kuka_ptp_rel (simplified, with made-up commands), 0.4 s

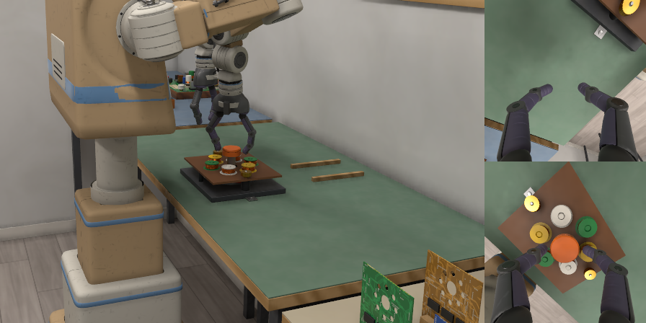R joints 105 -8 -110 104 -61 1 -117, 301 4 98, 9 10 -99, 76 -64 0, 57, tips 0 -37 146, 0 37 147. L joints 113 37 -121 124 -65 5 -152, 323 260 115, 0 -1 -100, -82 -57 0, 41, tips 0 29 146, 0 -28 146. Torso joints 558. Base. Camera -310 -1436 543, 39 87 -30, 92 -40 3

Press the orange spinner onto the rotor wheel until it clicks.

R: PTP_REL {A1 -0.44, A2 -0.10, A3 -0.39, A4 -0.15, A5 0.22, A6 -0.43, A7 -0.13}
R: GRIP(51.6)
R: SET_thumb({thumb_x 0.0, thumb_y 4.8, thumb_z -0.7})
R: SET_index({index_x 0.0, index_y -4.5, index_z -0.2})
L: GRIP(40.8)
